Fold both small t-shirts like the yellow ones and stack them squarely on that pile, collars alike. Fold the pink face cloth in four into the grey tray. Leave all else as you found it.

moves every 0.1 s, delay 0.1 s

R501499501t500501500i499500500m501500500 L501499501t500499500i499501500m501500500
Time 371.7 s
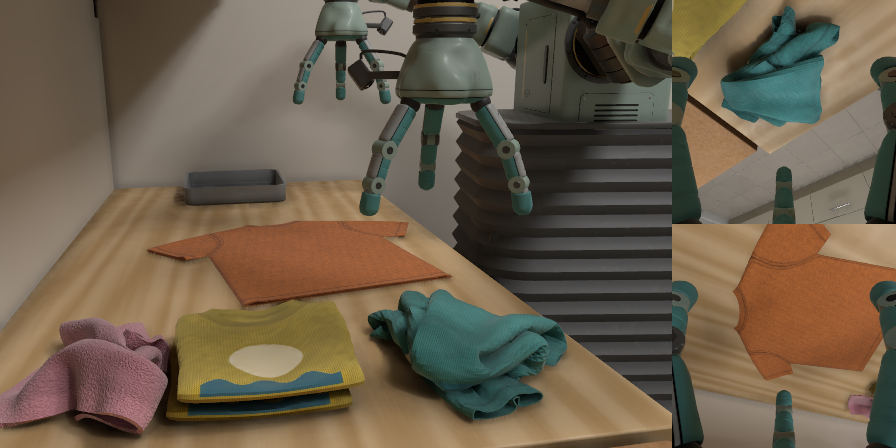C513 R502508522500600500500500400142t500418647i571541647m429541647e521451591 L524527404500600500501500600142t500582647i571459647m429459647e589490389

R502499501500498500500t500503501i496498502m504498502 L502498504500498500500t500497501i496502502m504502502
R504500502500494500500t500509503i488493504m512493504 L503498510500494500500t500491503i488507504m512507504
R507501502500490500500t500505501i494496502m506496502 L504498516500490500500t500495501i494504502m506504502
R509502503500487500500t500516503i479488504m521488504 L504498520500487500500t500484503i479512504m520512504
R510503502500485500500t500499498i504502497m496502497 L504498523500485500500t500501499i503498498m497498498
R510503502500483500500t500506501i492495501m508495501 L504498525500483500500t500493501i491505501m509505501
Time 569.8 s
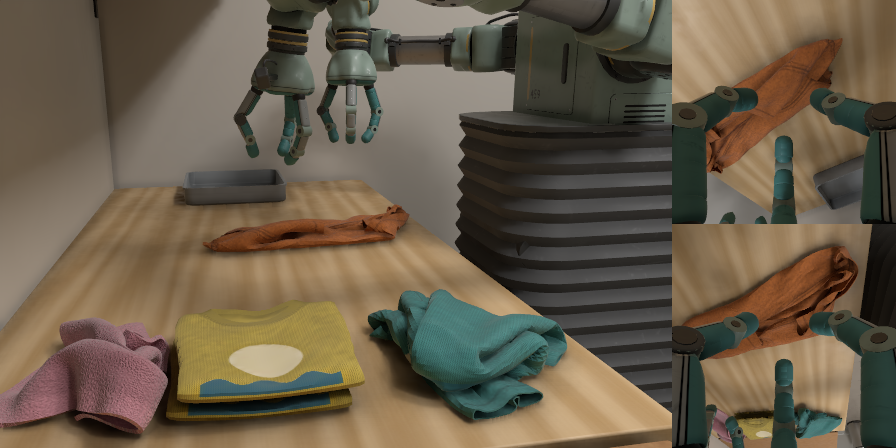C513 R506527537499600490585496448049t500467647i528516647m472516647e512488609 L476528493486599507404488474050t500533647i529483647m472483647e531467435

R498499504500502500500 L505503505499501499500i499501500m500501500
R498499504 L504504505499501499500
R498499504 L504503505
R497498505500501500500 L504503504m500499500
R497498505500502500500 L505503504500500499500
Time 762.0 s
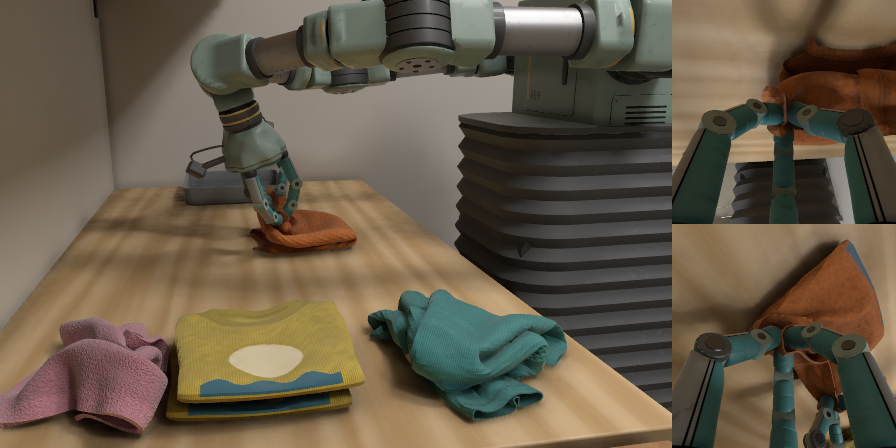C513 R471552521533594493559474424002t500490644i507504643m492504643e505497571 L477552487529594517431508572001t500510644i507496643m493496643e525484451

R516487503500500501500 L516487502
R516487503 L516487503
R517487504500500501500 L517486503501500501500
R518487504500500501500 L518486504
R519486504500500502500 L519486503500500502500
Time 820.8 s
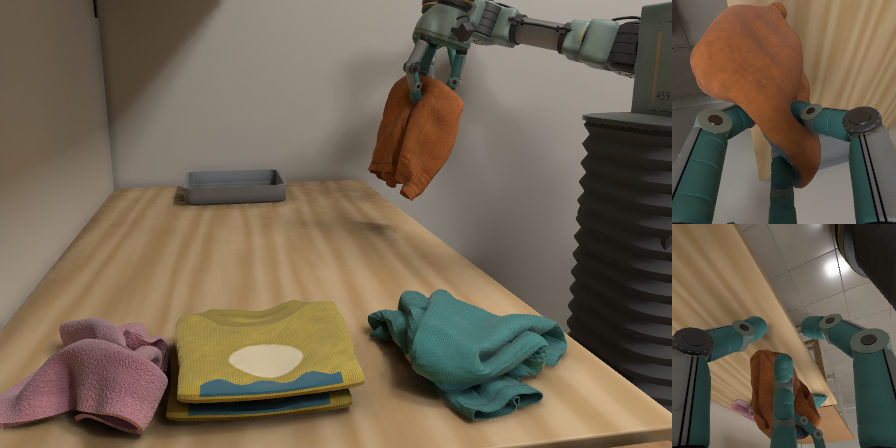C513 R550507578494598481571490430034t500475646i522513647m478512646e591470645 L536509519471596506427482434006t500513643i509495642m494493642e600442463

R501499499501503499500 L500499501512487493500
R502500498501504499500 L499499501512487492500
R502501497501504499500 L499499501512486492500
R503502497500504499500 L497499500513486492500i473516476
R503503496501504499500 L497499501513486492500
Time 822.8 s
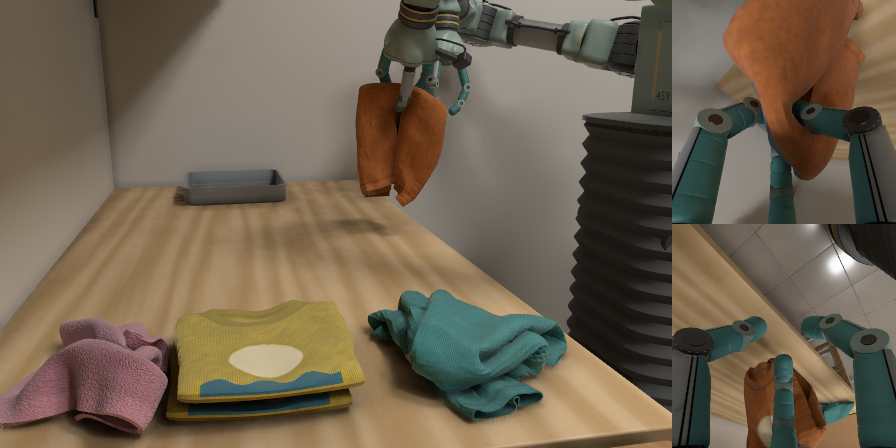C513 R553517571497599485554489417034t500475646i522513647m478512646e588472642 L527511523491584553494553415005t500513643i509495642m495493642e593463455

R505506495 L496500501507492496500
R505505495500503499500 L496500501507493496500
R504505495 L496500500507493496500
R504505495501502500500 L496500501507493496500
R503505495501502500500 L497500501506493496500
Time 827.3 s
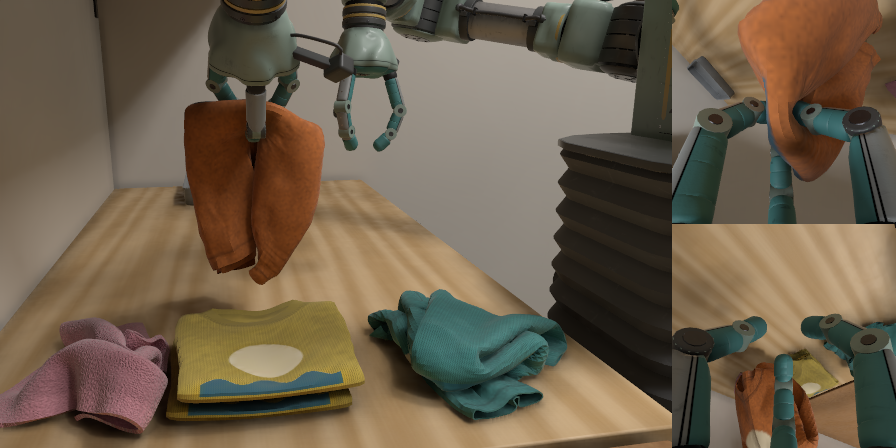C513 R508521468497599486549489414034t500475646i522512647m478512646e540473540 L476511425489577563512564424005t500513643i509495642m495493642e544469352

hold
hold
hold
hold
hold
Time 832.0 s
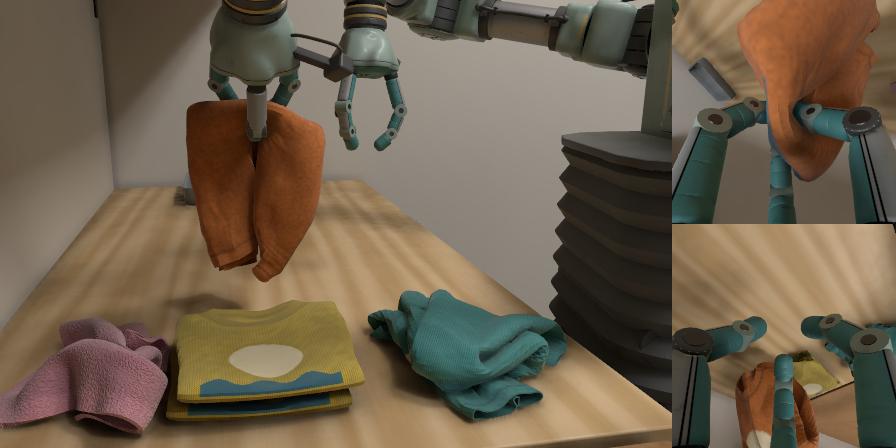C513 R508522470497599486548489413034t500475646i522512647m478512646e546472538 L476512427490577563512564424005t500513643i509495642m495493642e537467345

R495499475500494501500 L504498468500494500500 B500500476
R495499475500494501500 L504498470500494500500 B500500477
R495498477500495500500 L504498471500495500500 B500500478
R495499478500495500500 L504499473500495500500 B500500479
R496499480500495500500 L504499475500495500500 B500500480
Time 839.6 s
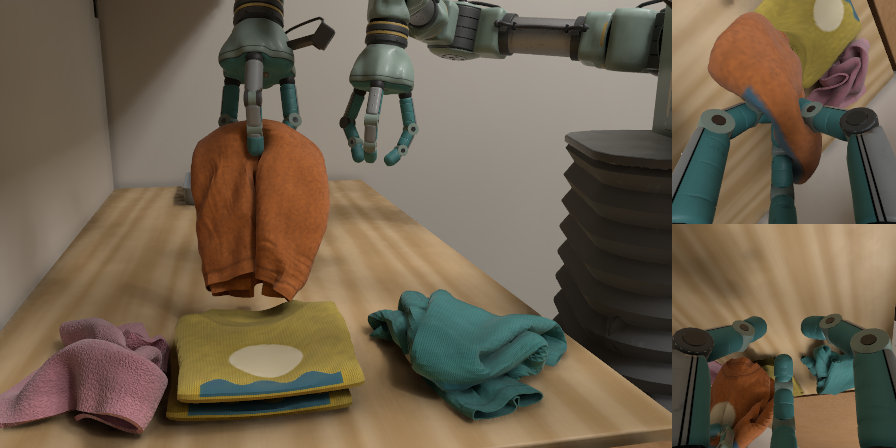C513 R512527472489598483574497433034t500475646i522512647m478512646e556481541 L476519430500590457499457410006t500515646i509496644m494494644e527459406

R499499515 L504499507500511500500
R499499515 L504499507500511500500
R499499515 L505499507500512500500
R499499515 L505499508500512501500
R498499515500499500500 L505499508500513501500
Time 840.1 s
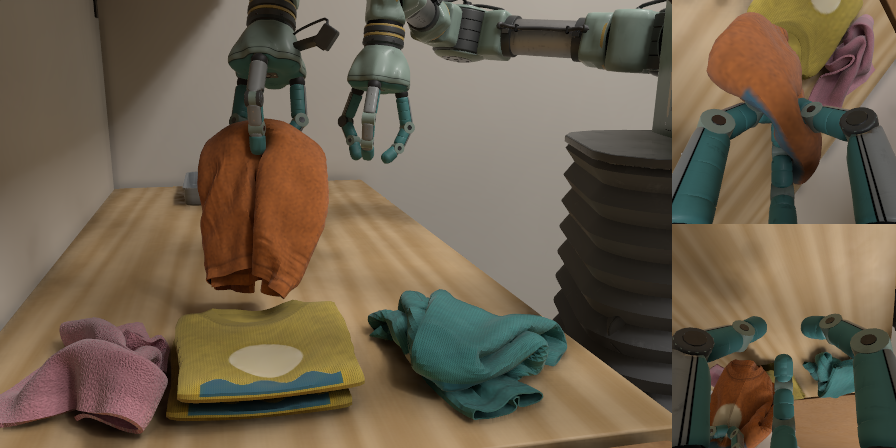C513 R512527479489598483574497433034t500475646i522512647m478512646e559482545 L477519433493590458485457411006t500515646i509496644m494494644e528457405

R498498516 L504498509500513500500
R498498517499500500500 L504499509500513500500
R497498517 L504499509500514500500
R497499517 L504499509500514500500
R497499517 L504499509500515500500
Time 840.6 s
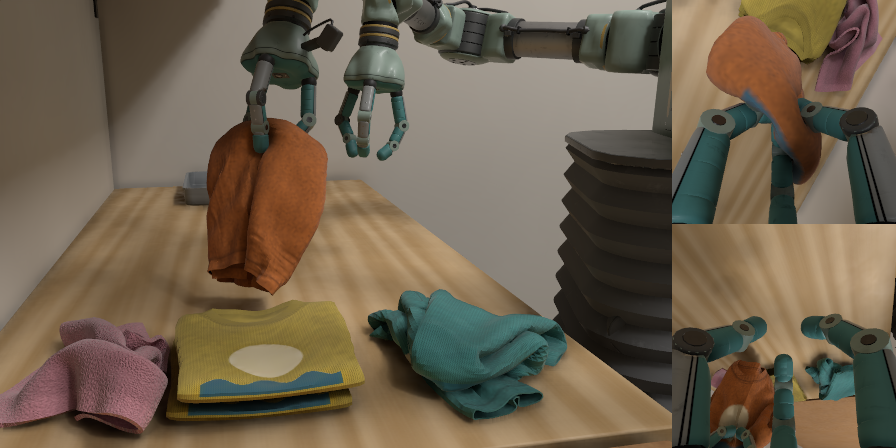C513 R511527486489598482574496433034t500475646i522512647m478512646e562483549 L478519437485590460468457416006t500515646i509496644m494494644e528455404

R496499516 L504499510500515500500
R496498517500500500500 L504499510499516501500
R495498517 L504499510499516502500
R495498517 L504499511499517502500
R495499517499500500500 L504499512499517502500
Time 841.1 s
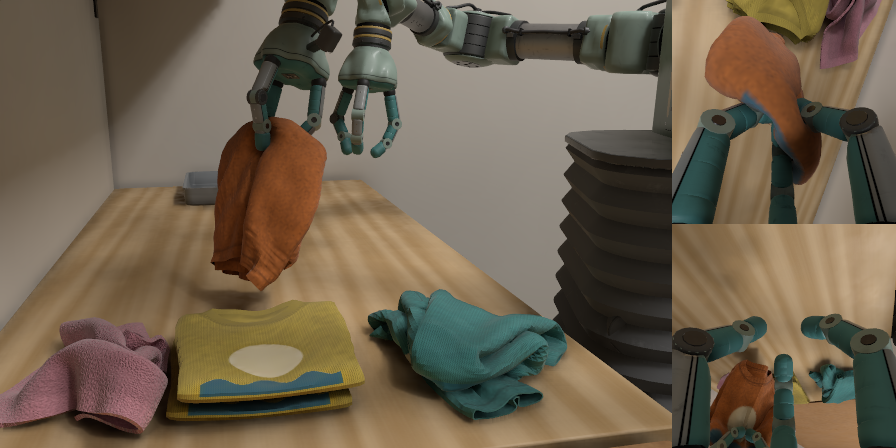C513 R509527494489598481574496433034t500475646i522512647m478512646e565484552 L479519442475589463450455426006t500515646i509496644m494494644e529453404

R495499516 L503499513499517502500
R495499516 L503500513499517502500
R495499516500501499500 L503500514499518503500
R494499516500503499500 L503501514499518503500
R492499516499505499500 L503501514499519503500
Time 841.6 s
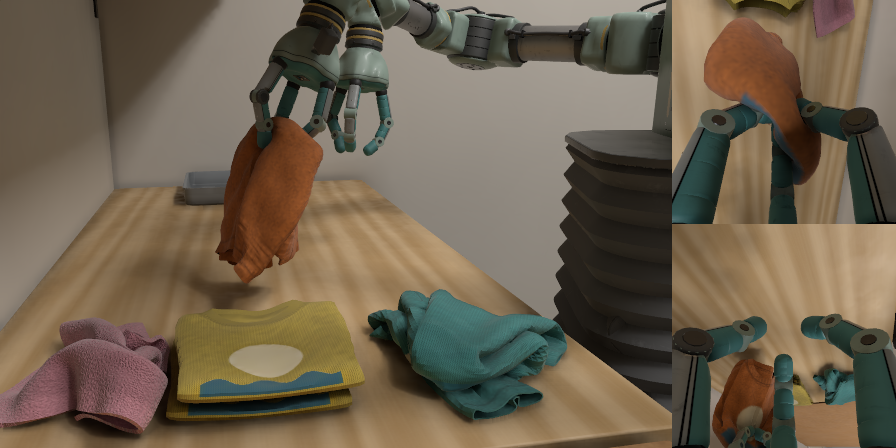C513 R506527501490597480574494433034t500475646i522512647m478512646e567485554 L480520448463588469435452441006t500515646i509496644m494494644e529452403

R491499515499507499500 L503501514499517502500
R493499511 L502500509500512502500
L502499504500507501500
hold
hold
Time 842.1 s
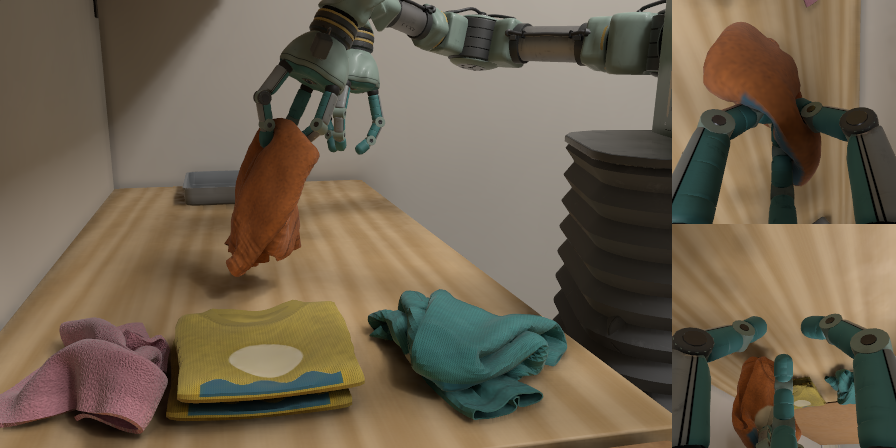C513 R503527507490597480569493428034t500475646i522512647m478512646e568485555 L480520453456586476426450455006t500515646i509496644m494494644e529451402

hold
hold
hold
L500499499
hold
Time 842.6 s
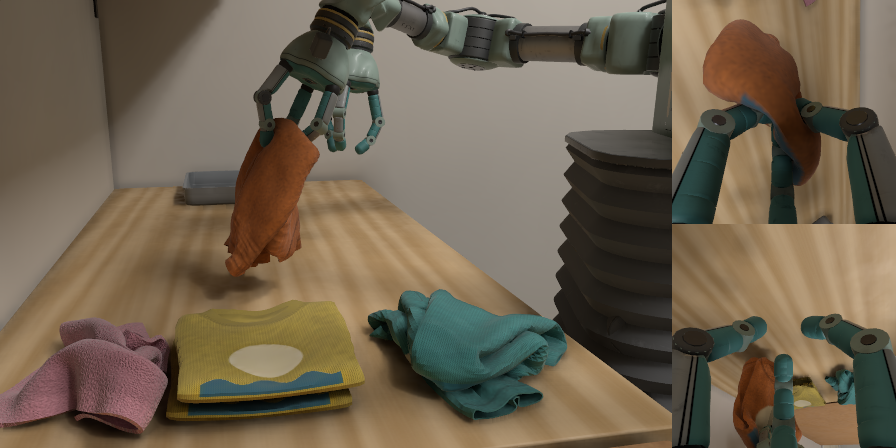C513 R503527507489597480569493428034t500475646i522512647m478512646e568485555 L480520453456586477426450455006t500515646i509496644m494494644e529451402

hold
hold
hold
R497499504500503500500 L501499504500506501500
R492500510500505499500 L502500508499512502500
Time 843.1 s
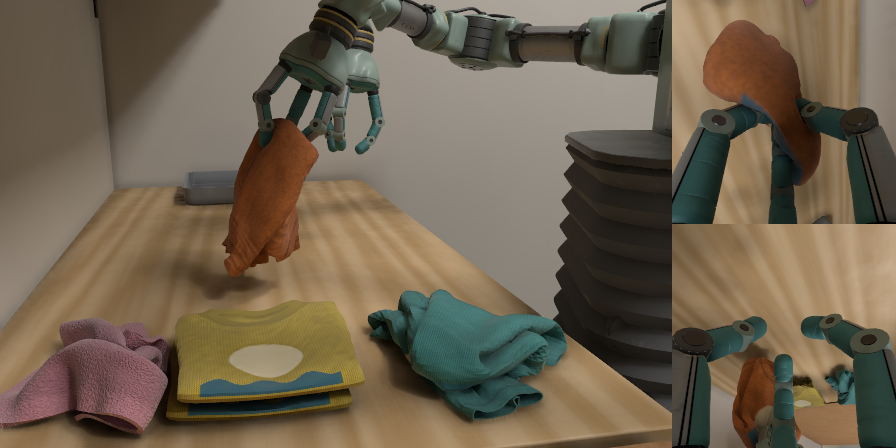C513 R503527507489597480569493428034t500475646i522512647m478512646e568485555 L480520453456586477426450455006t500515646i509496644m494494644e529451402

R487500514500507499500 L502502512499516502500
R486501515499507498500 L503503512499518503500
R485501514499508498500 L503503512499518502500
R485501513499508498500 L503503511499518503500
R486501510500508499500 L503503510499518502500
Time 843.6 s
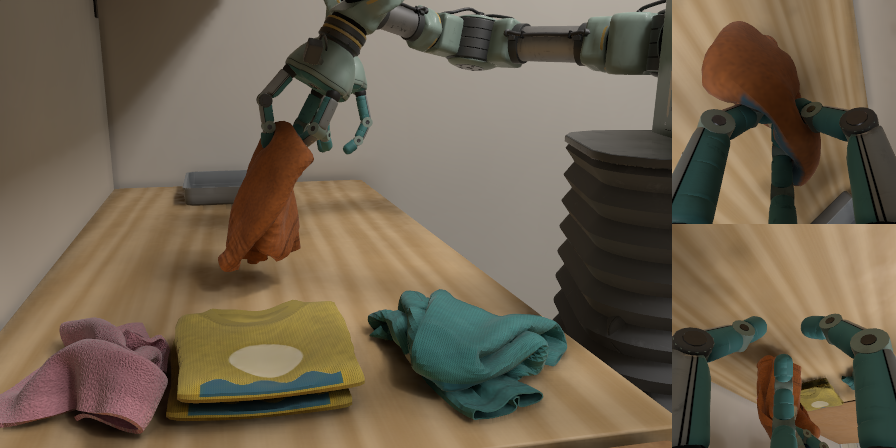C513 R498528513490597480561490422034t500475646i522512647m478512646e567485554 L480522459448585486419447474006t500515646i508496644m494494644e529452401

R486501508500507499500 L503504509499517503500m513510491
R487501506500507499500 L503504507499517502500
R488501504500507499500 L503504506499517503500
R490501502500507499500 L503504504499516502500
R491501499499507499500 L504505503499516502500
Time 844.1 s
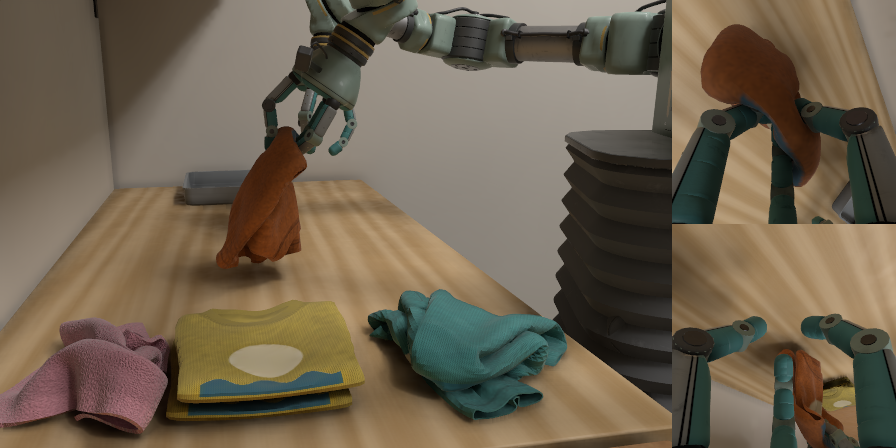C513 R492529516490598480553489416034t500475646i522512647m478512646e564485551 L481524463444583499418444496006t500515646i508496644m494494644e528453398

R492501497499507499500 L504505502499515502500
R492501494499507499500 L504506500500515503500
R493501492500506499500 L506509499500511504500
R493501491500506499500 L509513498500507505500
R494501491500506499500 L515520498501503506500
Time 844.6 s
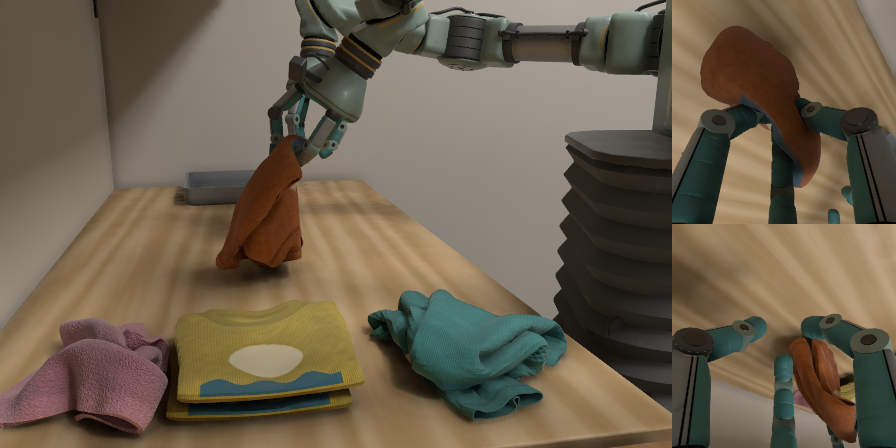C513 R488530515490597480544487411034t500475646i522512647m478512646e561485548 L483527464441580509421440513006t500515646i508496644m494494644e526454393

R494501490500505499500 L520527498501502507500
R495501490499505499500 L523532497501501507500
R495501490499505500500t500499500i501501500m499501500 L524533496501500507500
R495501490499505500500 L523531496501500507500
R496502490500504500500t500497500i503502500m498502500 L522528496501500506500
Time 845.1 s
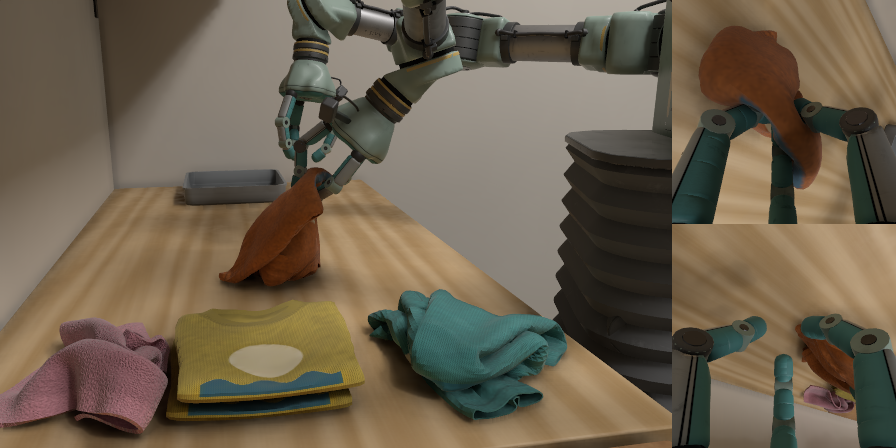C513 R485531511489597480537485408035t500474646i522513647m478513646e558485544 L490539463434574512427433513006t500515646i508496644m494494644e525459395

R496502489500504500500i502501500 L520526497501500505500
R497502489500504500500t500497500i503502500m497502500 L519524497501500505500
R496501488499504501500t500498500i502501500 L518523497501500504500
R497501488499503501500t500497500i503502500m497502500 L518522496501500504500e500514516
R497501488499503501500i502501500 L518521496500500504500e502509520
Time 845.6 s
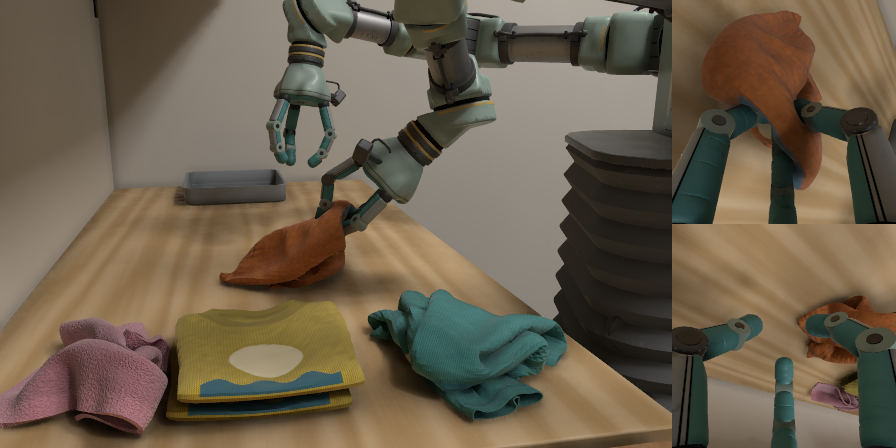C513 R483533507488597480531485406043t500471646i525515647m475515646e556486542 L498550462428569513432427512006t500515646i509496644m494494644e524466401

R497502488500503501500t500497500i503501500m497501500 L518521497500500504500e507501529
R497502488500503501500i502501500 L518519498500500504500e513493539
R498502488500503501500 L517518497501500503500e517490542
R499501491 L512512497e515492533
Le507498515
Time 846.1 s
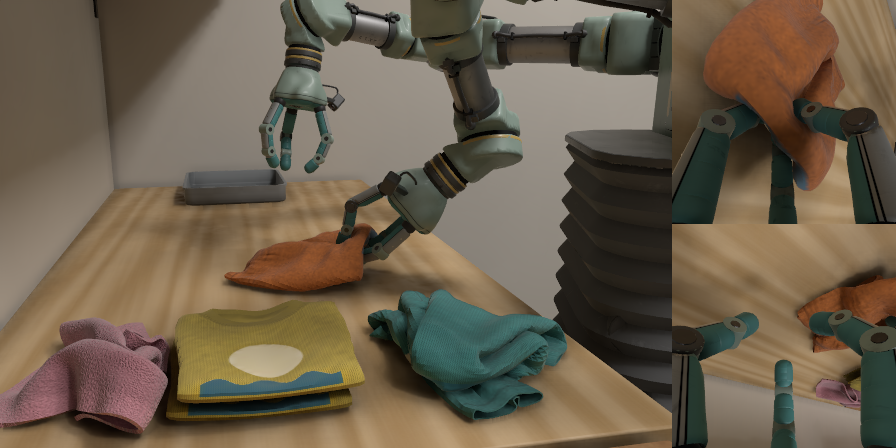C513 R481534503486597480527484405049t500467647i528516647m471516646e555486540 L505559461425565514436424512006t500515646i509496644m494494644e528466414

hold
R501498498 L500499498500500500500
hold
hold
R500498497501497501500t500499500i501501500m499501500
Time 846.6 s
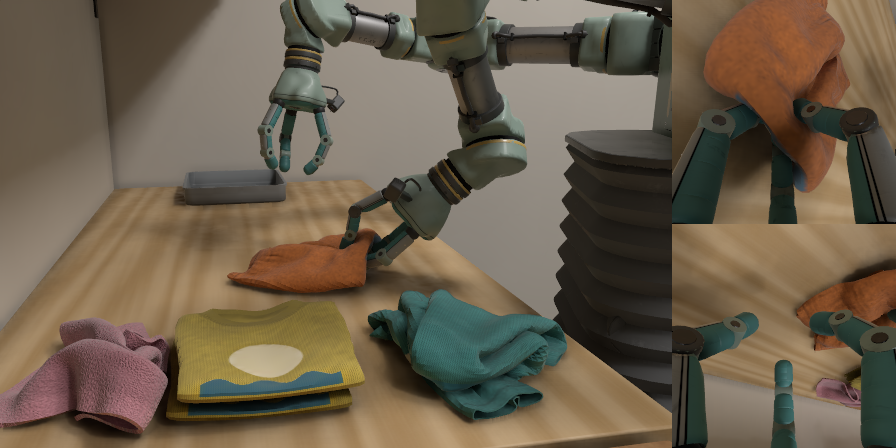C513 R481534502486597480527484405050t500467647i529516647m471516646e554487539 L506560461425564514437423511006t500515646i509496644m494494644e530465418

R498499493503493501500t500498500i502501500m498501500
R496500489504490502500t500498500
R496500487505488502500t500497500i502501500m498502500 L501499499
R496501486505487502500
R496501485506486502500t500497500i502502500m498502500
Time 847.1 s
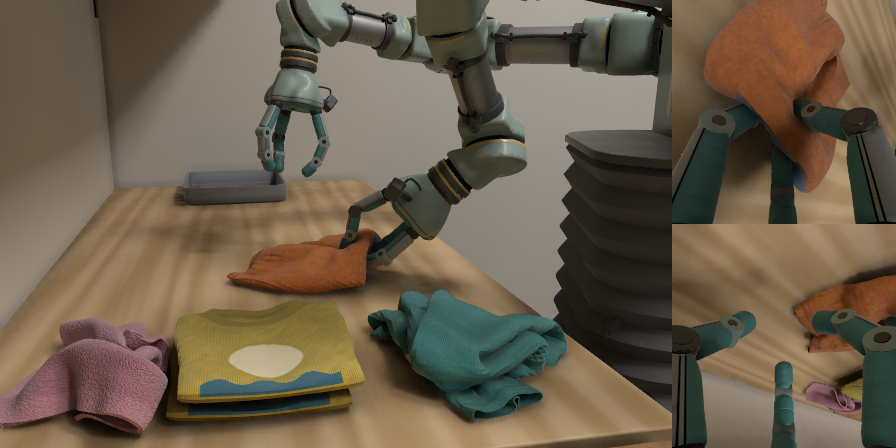C513 R479535499486598483538489408055t500464647i531518647m469518646e552487536 L506560461425564514437423511006t500515646i509496644m494494644e530465418

R496503484507485503500i502501500
R495504482507483503500t500497500i503502500m497501500
R495506480507482503500
R495507479508480504500t500497500i503502500m497502500
R495508477508480504500
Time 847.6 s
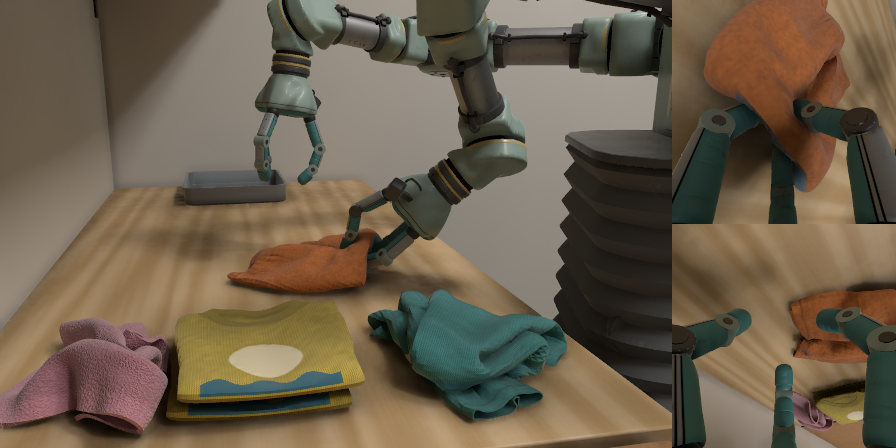C513 R476537492486598489559499419062t500461647i534520647m466519646e549488529 L506560461425564514437423511006t500515646i509496644m494494644e530465418

R496508477509479504500t500497500i503502500m497502500
R496509476509479504500
R497510476508479503500t500498500
R497511477508480502500
R497511478507482501500
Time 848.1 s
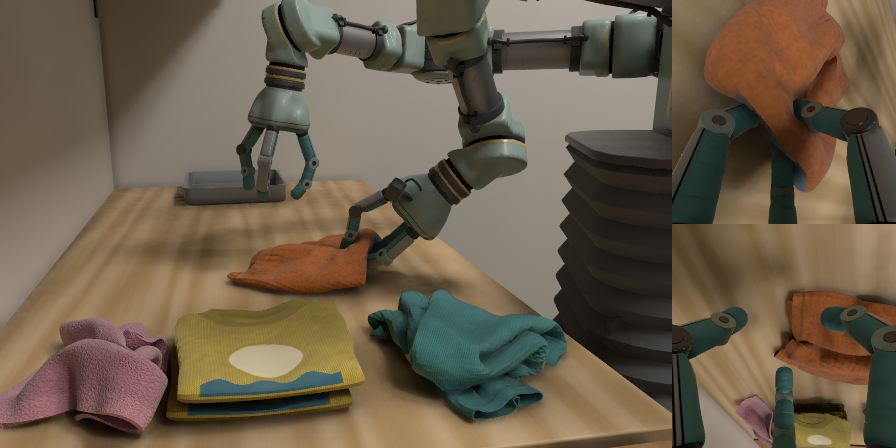C513 R474541483484599496580511441069t500458647i537521647m463521646e545491521 L506560461425564514437423511006t500515646i509496644m494494644e530465418

R498512479507483501500
R499512481506484501500
R500512483505485500500
R500511484505487500500
R500511485505488500500
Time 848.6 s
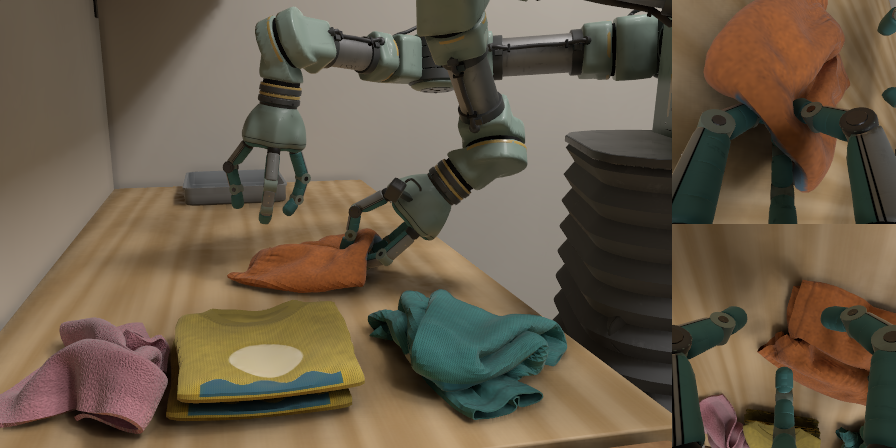C513 R473547475484599501592516464069t500457646i537522647m463521646e542494513 L506560461425564514437423511006t500515646i509496644m494494644e530465418

R500510486504489500500
R500507491503493500500
R501503495
hold
hold
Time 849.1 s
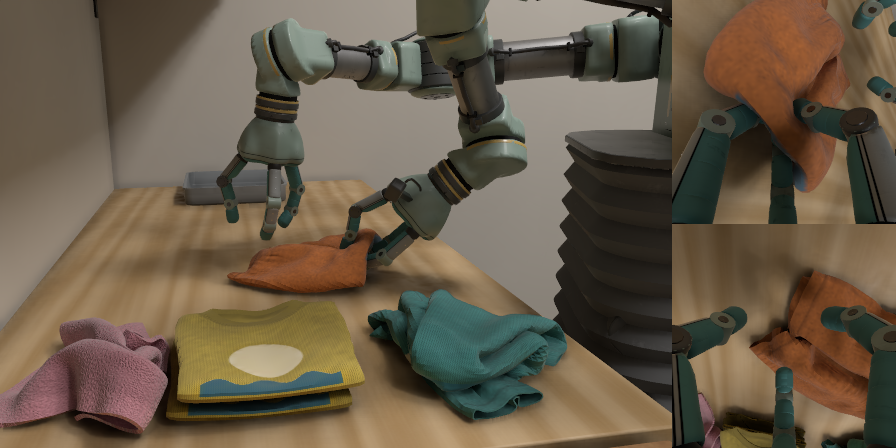C513 R472551471484599504595517475069t500457646i537522647m463521646e541496507 L506560461425564514437423511006t500515646i509496644m494494644e530465418

hold
hold
hold
R501498500
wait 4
R502500500
R502503500
R502505500
R501506500
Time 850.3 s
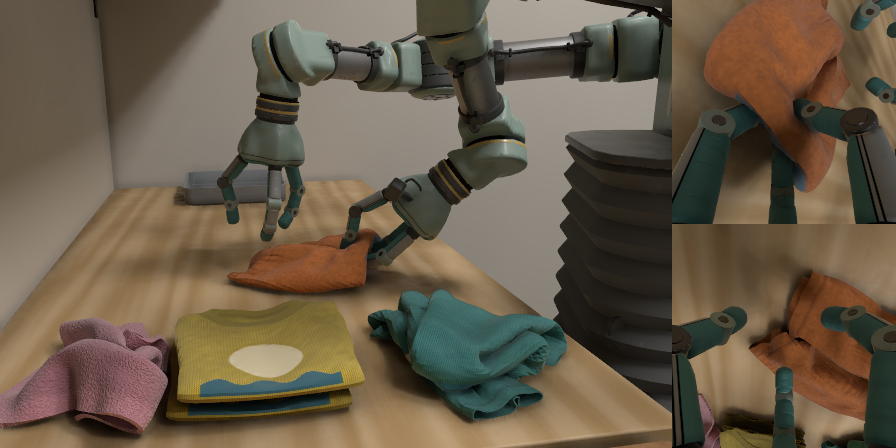C513 R472551471483599504595517475069t500457646i537522647m463521646e541497507 L506560461425564514437423511006t500515646i509496644m494494644e530465418

R501506500
R501506499
R502506499
R502506499500499501500
R502506500
